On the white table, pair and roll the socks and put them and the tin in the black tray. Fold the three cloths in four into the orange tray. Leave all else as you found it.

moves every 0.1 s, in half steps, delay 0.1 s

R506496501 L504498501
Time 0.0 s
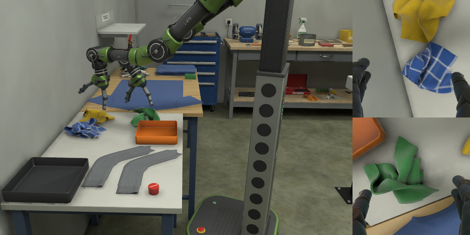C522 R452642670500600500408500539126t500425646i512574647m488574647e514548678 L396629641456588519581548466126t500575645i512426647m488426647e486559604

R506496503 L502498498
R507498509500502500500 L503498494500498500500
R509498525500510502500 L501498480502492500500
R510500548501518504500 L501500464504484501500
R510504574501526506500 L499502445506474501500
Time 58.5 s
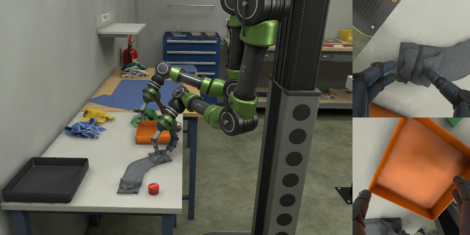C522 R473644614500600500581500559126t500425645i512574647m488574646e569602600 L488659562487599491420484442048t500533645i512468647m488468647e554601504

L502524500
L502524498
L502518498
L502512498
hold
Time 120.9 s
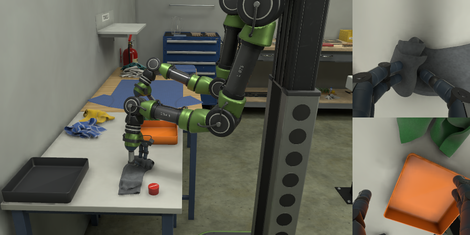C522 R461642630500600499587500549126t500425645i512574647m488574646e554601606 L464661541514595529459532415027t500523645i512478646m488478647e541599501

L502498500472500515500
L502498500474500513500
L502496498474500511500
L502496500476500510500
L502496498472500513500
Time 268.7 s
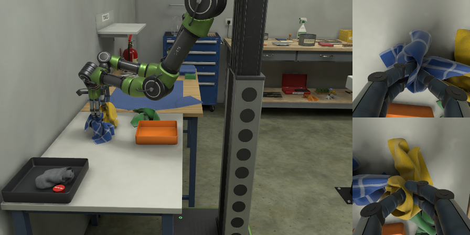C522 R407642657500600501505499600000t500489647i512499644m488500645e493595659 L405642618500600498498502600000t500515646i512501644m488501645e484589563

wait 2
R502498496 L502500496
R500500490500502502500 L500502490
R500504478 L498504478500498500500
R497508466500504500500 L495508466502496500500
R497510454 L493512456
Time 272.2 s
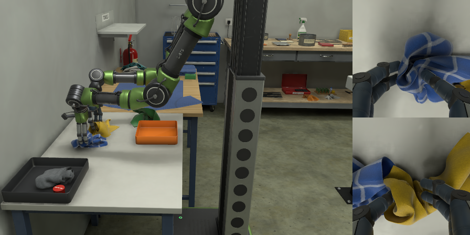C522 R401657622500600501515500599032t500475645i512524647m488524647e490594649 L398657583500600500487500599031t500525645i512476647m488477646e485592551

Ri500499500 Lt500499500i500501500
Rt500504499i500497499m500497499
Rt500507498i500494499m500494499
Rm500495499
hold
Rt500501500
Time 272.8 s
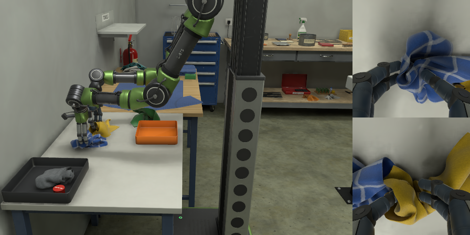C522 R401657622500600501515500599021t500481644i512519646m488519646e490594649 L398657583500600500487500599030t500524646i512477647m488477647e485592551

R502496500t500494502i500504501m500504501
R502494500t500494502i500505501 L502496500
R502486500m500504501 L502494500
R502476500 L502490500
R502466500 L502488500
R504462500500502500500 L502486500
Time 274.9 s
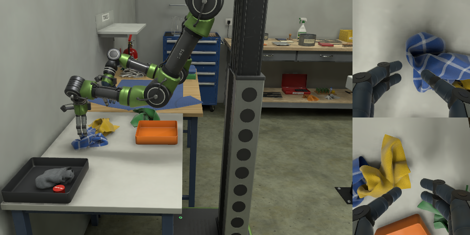C522 R415638657499600500537501593030t500476646i512523646m488522646e506599658 L398648584500600500487500599030t500524646i512477647m488477647e485592550

R534496583500520498500 L508470496
R534498583502520498500 L508470496
R534498583502520500500 L508470496500498500500
R534498583502518500500 L508470496
R534496581500518500500 L508472496500496500500
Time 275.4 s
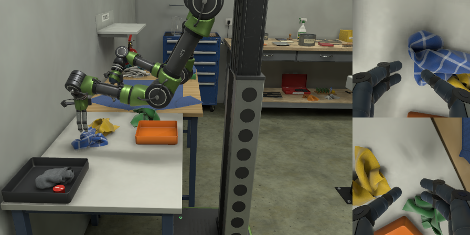C522 R422638675500600499550501586030t500476646i512523646m488522646e510600660 L399642583500600500486500599030t500524646i512477647m488477647e486592550

R529496569500514500500 L508474496
R521498550502510500500 L506482498
R513498528502506500500 L504488498
R506498512
hold
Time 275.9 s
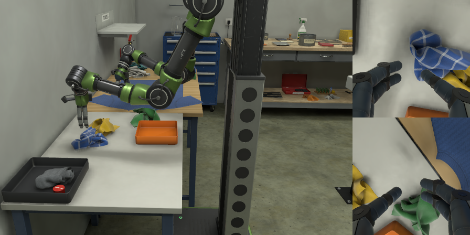C522 R427638689499600499558501581030t500476646i512523646m488522646e512600662 L400637583500600500484500599030t500524646i512477647m488477647e487593550

hold
hold
R500498496
R496498494500496500500
R484498486500488500500
R472500477500480500500
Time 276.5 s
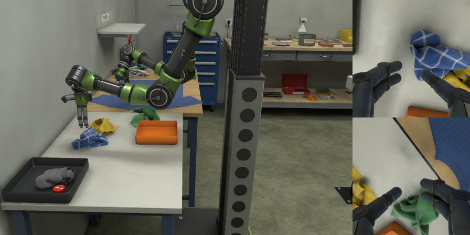C522 R426637689500600500558500582030t500476646i512523646m488522646e511600663 L400637582500600500484500599030t500524646i512477647m488477647e487593550

R457500467500470500500
R449502459500464500500
R445500455500462500500
R445500453500460500500
R443500453500460500500
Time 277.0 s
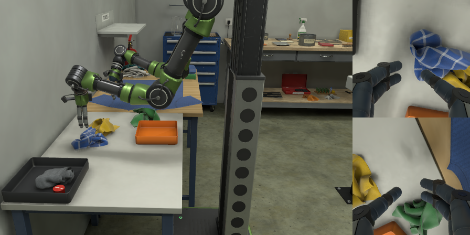C522 R418638683500600500540500591030t500476646i512523646m488522646e503598664 L400637582500600500484500599030t500524646i512477647m488477647e487593550

R443500455500460500500
R443500455500460500500
R443500453500460500500
R445502451500460500500
R447504449500460500500
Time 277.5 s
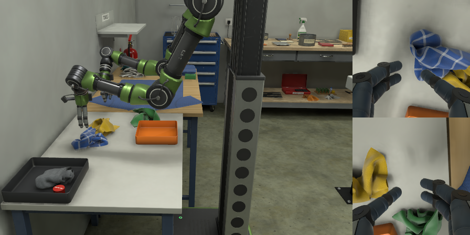C522 R405639673501600500512500599030t500476646i512523646m488522646e490593665 L400637582500600500484500599030t500524646i512477647m488477647e487593550

R449506449500460500500
R451508447500458502500
R453510445500460502500
R455510445498460500500
R459508451498464500500
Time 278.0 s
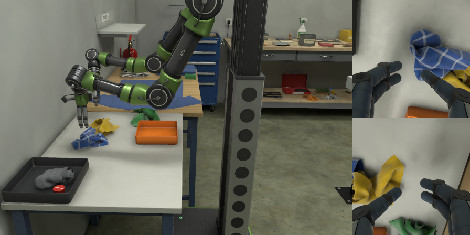C522 R394641662500600501482499598030t500476646i512523646m488522646e476585663 L400637582500600500484500599030t500524646i512477647m488477647e487593550

R465506459500470500500
R475504470500478502500
R486500482 L502498500
R496498492500494500500
R500498496500498500500
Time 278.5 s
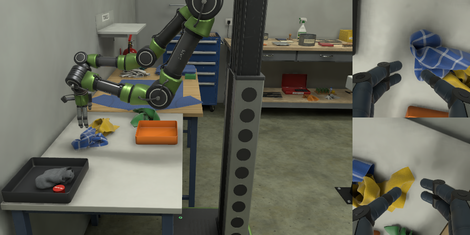C522 R386642654500600500462500592030t500476646i512523646m488522646e465578660 L400637582500600500484500599030t500524646i512477647m488477647e487593550

hold
hold
R502500500
R502508500e496506500 L502510498e496508500
R504524500e496522500 L502526498e496526500
R504542500e496538500 L502542500e496540500
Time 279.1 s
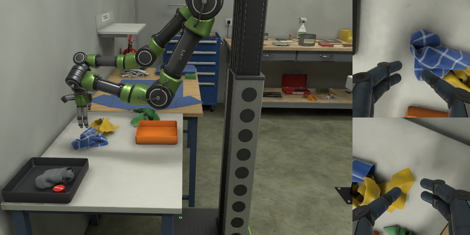C522 R386643654500600500461500592030t500476646i512523646m488522646e465578660 L400637582500600500484500599030t500524646i512477647m488477647e487593550

R502550498e494546500 L502550500e496548500
R502544498e494544500 L502544500e496548502
R502528498e496530500 L502530500e496534500
hold
hold
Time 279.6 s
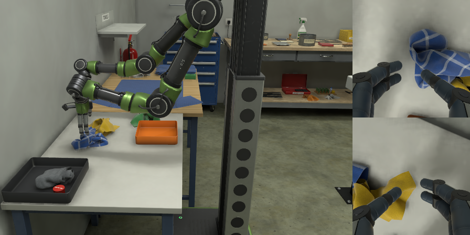C522 R386652654500600500461500592030t500476646i512523646m488522646e465587660 L400647582500600500484500599030t500524646i512477647m488477647e487602550

hold
hold
R502500500
hold
hold
R502500500 L502498498
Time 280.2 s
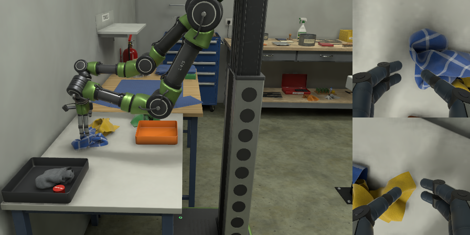C522 R386652654500600500461500592030t500476646i512523646m488522646e465587660 L400647583500600500484500599030t500524646i512477647m488477647e487603550

R504506500500496500500
R506516500500492500500
R506526500500490500500
R506536498500488500500
R506538500500488502500
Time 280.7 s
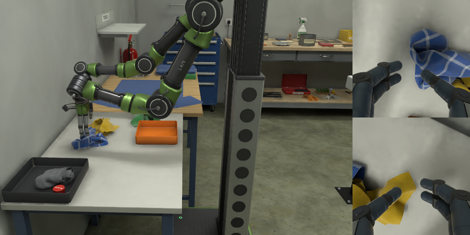C522 R387656654501600500457500590030t500476646i512523646m488522646e465587660 L400647582500600500484500599030t500524646i512477647m488477647e487603550

R506538500500488502500
R508532500
R504526500500496500500
R504518498
R502510500
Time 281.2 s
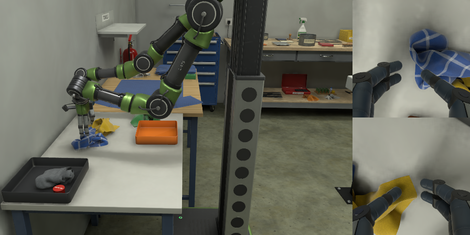C522 R387663654500600500452500587030t500476646i512523646m488522646e463585660 L400647582500600500484500599030t500524646i512477647m488477647e487603550

hold
R502500500
L502498500
hold
R504498498
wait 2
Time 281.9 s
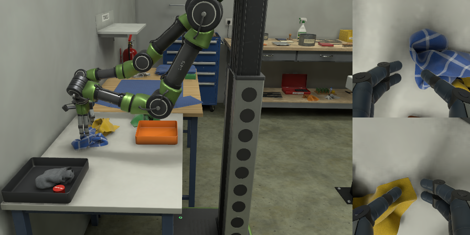C522 R387664654500600500451500587030t500476646i512523646m488522646e462584660 L400647582500600500484500599030t500524646i512477647m488477647e487603550

hold
R502502500
R502506500
R502508500
R504508500
R504508500
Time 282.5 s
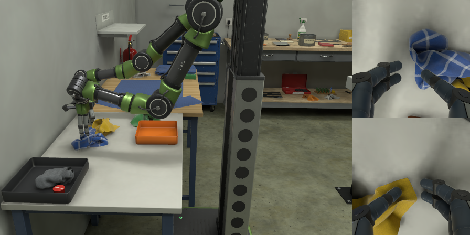C522 R387666654500600500451500587030t500476646i512523646m488522646e461583660 L400647582500600500484500599030t500524646i512477647m488477647e487603550

hold
R504504500
hold
R502502500
hold
hold
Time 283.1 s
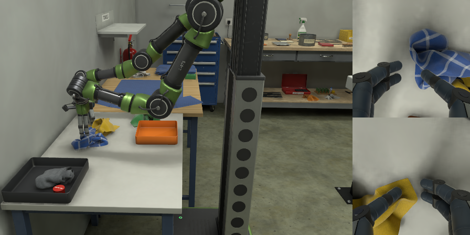C522 R387666654500600500451501587030t500476645i512523646m488522646e460583661 L400647582500600500484500599030t500524646i512477647m488477647e487603550

R504502500t500504500i500495500m500495500
hold
Ri500495500m500495500
Rt500504500i500495500m500495500
Ri500495500m500495500
Rt500503501i500495500m500495500
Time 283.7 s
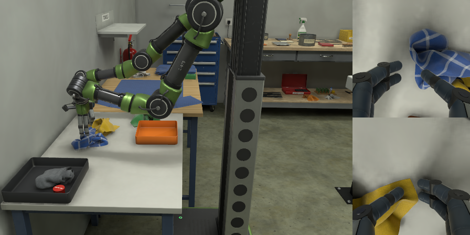C522 R387666654500600500451500587019t500481645i512517647m488516647e461583661 L400647582500600500484500599030t500524646i512477647m488477647e487603550

Rt500503501i500495500m500495500
Rt500503501i500495500m500495500
Rt500504500i500495500m500495500
Rt500505500i500495500m500495500
Ri500495500m500494500
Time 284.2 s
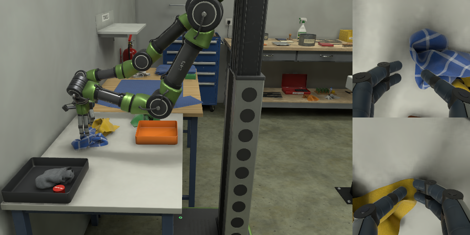C522 R387666654500600500451500587008t500485645i512510647m488510647e461583661 L400647582500600500484500599030t500524646i512477647m488477647e487603550

Rt500504501i500495500m500494500
R504500500t500504501i500494500m500494500
Rt500504500i500494499m500494499
R504502500t500505500i500495500m500495499
Rt500506500
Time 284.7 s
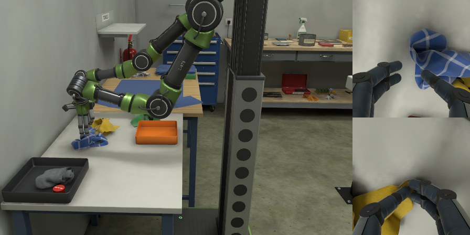C522 R387666654500600500451500587000t500491646i512504647m488504647e461583660 L400647582500600500484500599030t500524646i512477647m488477647e487603550

Rt500503500
Rt500507497i500494497m500492497
Rt500515492i500487493m500486493
Rt500521488i500481490m500481490
Rt500520488
hold
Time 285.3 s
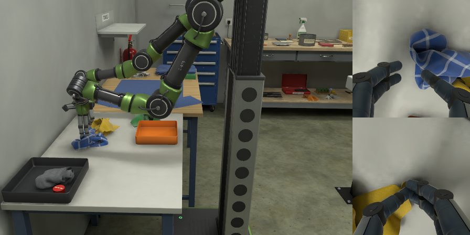C522 R387666654500600500452500587000t500495645i512500646m488501647e461583660 L400647582500600500484500599030t500524646i512477647m488477647e487603550

hold
hold
hold
hold
hold
R504502500
hold
hold
Ri500485491
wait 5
R504498500
R504492500
R504484500
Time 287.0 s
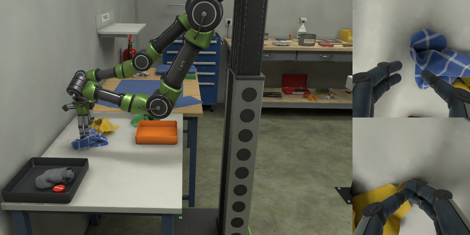C522 R387666654500600500451500587000t500495644i512499646m488501647e461583660 L400647582500600500484500599030t500524646i512477647m488477647e487603550

R504474498t500518490
R504468498
R504468498
R502472500
R502480500
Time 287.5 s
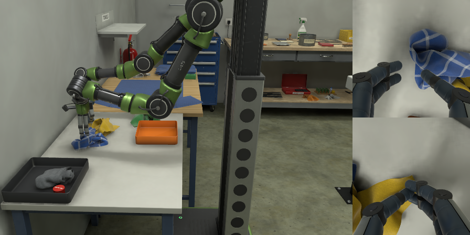C522 R387661654500600500452500587000t500496644i512499646m488499646e463586660 L400647582500600500484500599030t500524646i512477647m488477647e487603550

hold
Rt500499501i500504500m500504500
Rt500498501i500505500m500505500
Ri500504500m500504500
Rt500500499i500501500m500501500
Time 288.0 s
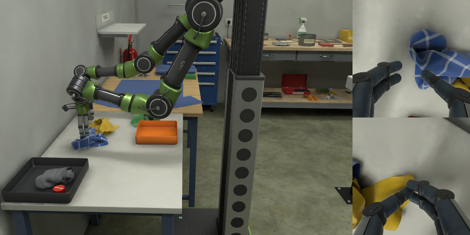C522 R387659654500600500452500587000t500495645i512502646m488503646e463586660 L400647582500600500484500599030t500524646i512477647m488477647e487603550

Rt500501499i500499499m500499499
hold
Rt500499500i500501500m500501500
R504498498t500491501i500509501m500509501
Rt500482501i500517501m500517501
Rt500481502i500519501m500519501
Rm500514500
Rt500495500i500507500m500507500
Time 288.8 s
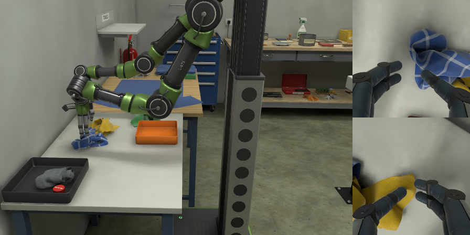C522 R388659654500600500451500587024t500478646i512519647m488519647e464586660 L400647582500600500484500599030t500524646i512477647m488477647e487603550

hold
hold
R504496498
R504496496
R506498492
R508498490
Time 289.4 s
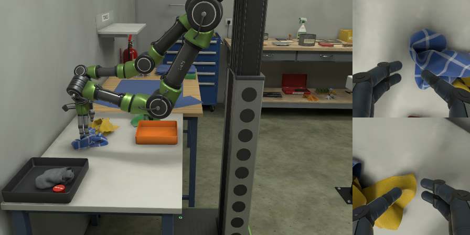C522 R388659653500600500452500587030t500476645i512523647m488523647e464586660 L400647582500600500484500599030t500524646i512477647m488477647e487603550

R508498488
R508498488
R508498486
R510500486
R508500488
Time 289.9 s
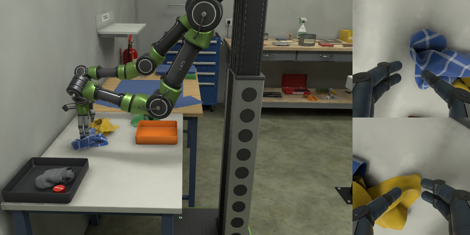C522 R389659651500600500451500587030t500476645i512523647m488523647e465588659 L400647582500600500484500599030t500524646i512477647m488477647e487603550

R508502490
R506504494
R504506496
R502504498
R502502498
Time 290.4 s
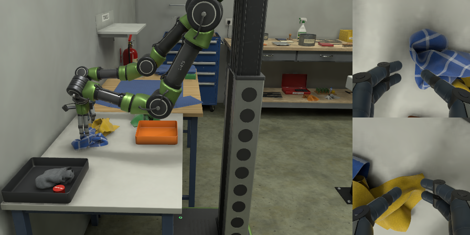C522 R390660649500600500452500587030t500476645i512523647m488523647e466589658 L400647582500600500484500599030t500524646i512477647m488477647e487603550

hold
hold
R502500500
R502502500
R502506500
R504510500
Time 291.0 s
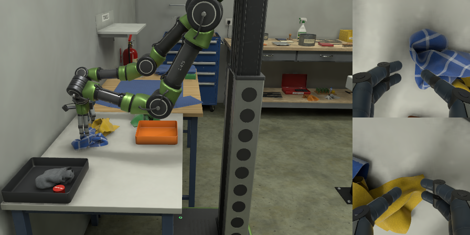C522 R390661649500600500451500587030t500476645i512523647m488523647e466588658 L400647582500600500484500599030t500524646i512477647m488477647e487603550

R504514500
R502516500500498502500
R502512500
hold
R502502498500500500500
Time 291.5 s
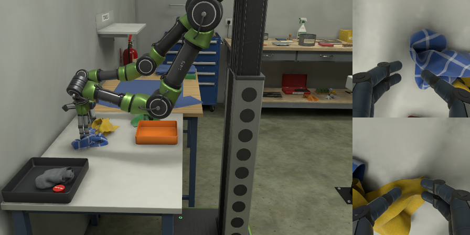C522 R390664649500600500451500587030t500476645i512523647m488523647e466588658 L400647582500600500484500599030t500524646i512477647m488477647e487603550

hold
hold
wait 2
R504502500
R504506500
R504510500
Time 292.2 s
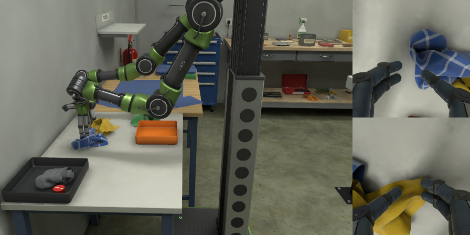C522 R390664649500600500451500587030t500476645i512523647m488523647e465588658 L400647582500600500484500599030t500524646i512477647m488477647e487603550

R502510500
R502510500
hold
Rt500499500
R502506500i500501500
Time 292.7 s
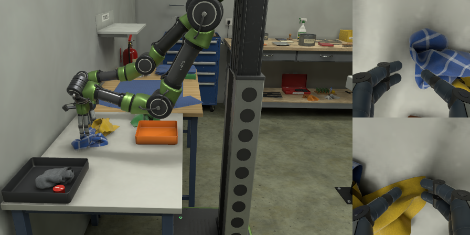C522 R390666649500600500451500587030t500476645i512523646m488523646e464587658 L400647582500600500484500599030t500524646i512477647m488477647e487603550

hold
Rt500499501
Rm500502501
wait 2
R504504500t500504500i500496500m500496500
hold
Rt500505500m500495500
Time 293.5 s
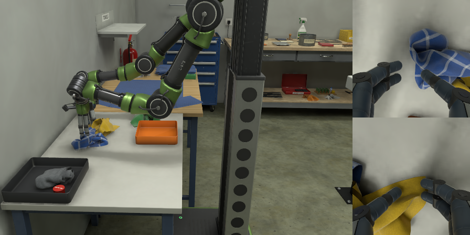C522 R390666649500600500451500587028t500477645i512522646m488522646e464587658 L400647582500600500484500599030t500524646i512477647m488477647e487603550

Rt500504500i500496500m500496500
R504502500t500504500i500496500m500496500
Rt500504500m500496500
Rt500504500i500496500m500496500
R504504500t500504501i500496501m500496501
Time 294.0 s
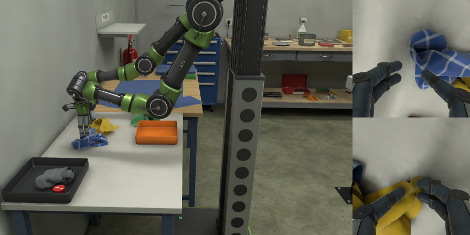C522 R390666649500600500451500587016t500483645i512517646m488516646e464587658 L400647582500600500484500599030t500524646i512477647m488477647e487603550

Rt500504501m500496501
Rt500504500i500496500m500496500
Rt500505500i500494500m500495500
R504504500t500505500m500494500
Rt500504500i500495500
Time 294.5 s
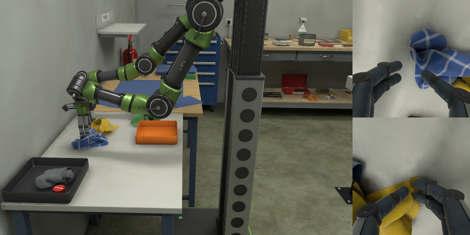C522 R390666649500600500451500587006t500488645i512512647m488511647e464587658 L400647582500600500484500599030t500524646i512477647m488477647e487603550

Rt500505500i500495500m500495500
Rt500505500i500494500m500494500
Rt500503500i500494500
Rt500500499i500494499m500498499
Rt500507497i500494497m500494497
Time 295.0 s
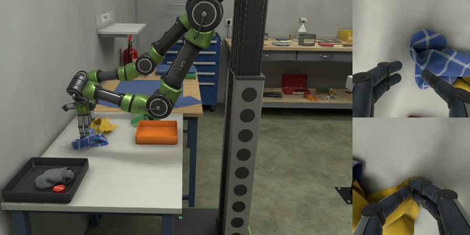C522 R389666649500600500451500587000t500491646i512506648m488506648e464587658 L400647582500600500484500599030t500524646i512477647m488477647e487603550

R504504498t500515493i500489494m500488494
Rt500523488i500484491m500483491
Rt500523488i500482491m500482491
R504504500i500483491
hold
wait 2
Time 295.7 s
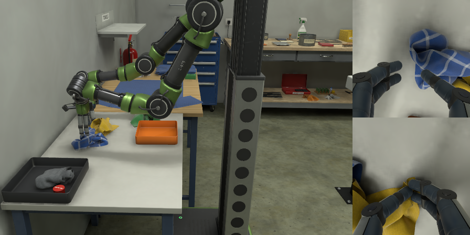C522 R390666649500600500451500587000t500493645i512504647m488505647e464587658 L400647582500600500484500599030t500524646i512477647m488477647e487603550

hold
hold
hold
hold
hold
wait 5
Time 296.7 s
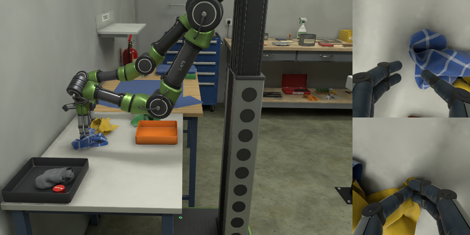C522 R390666649500600500451500587000t500494645i512504647m488505647e464587658 L400647582500600500484500599030t500524646i512477647m488477647e487603550

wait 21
R504502500
R504500500
R504494500
R504486502
R506478502
R506472504
R508470506
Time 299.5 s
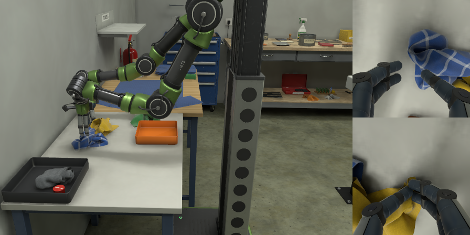C522 R390664649500600500451500587000t500494645i512504647m488505647e465588658 L400647582500600500484500599030t500524646i512477647m488477647e487603550

R508472510
R506474510
R506478510
R506484506
R506490504
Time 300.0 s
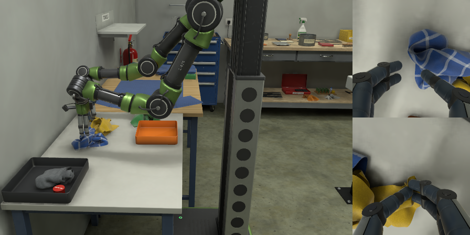C522 R391659651500600500451500587000t500494645i512504647m488505647e468590659 L400647582500600500484500599030t500524646i512477647m488477647e487603550

hold
R502496500
hold
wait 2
R502498502500502500500 L504498502
R504498504500504500500 L506498508500498500500
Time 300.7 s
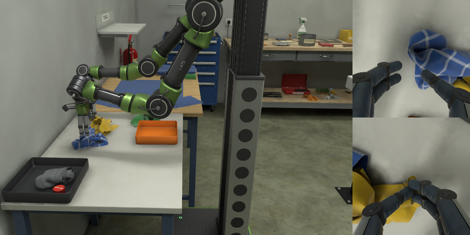C522 R391658652500600500451500587000t500494645i512504647m488505647e468590659 L400647582500600500484500599030t500524646i512477647m488477647e487603550

R506496512500510500500 L512496522500496500500
R510494522500518500500 L521492538500492500500
R513490532500526500500 L529490553500490500500
R515488538500532500500 L533488565500488502500
R517488542500534500500 L537488571500488502500
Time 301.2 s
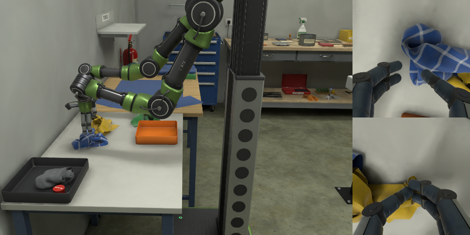C522 R392657656500600500461500592000t500494645i512504647m488505647e472593661 L403646589500600500480500598030t500524646i512477647m488477647e490604552

R517488544500536500500 L537488573500486500500
R517490544500536500500 L535490575500488500500
R517490544500536500500 L535494573500488500500
R519490544500534500500 L535500573500490500500
R521492544500536500500 L535504575500490500500
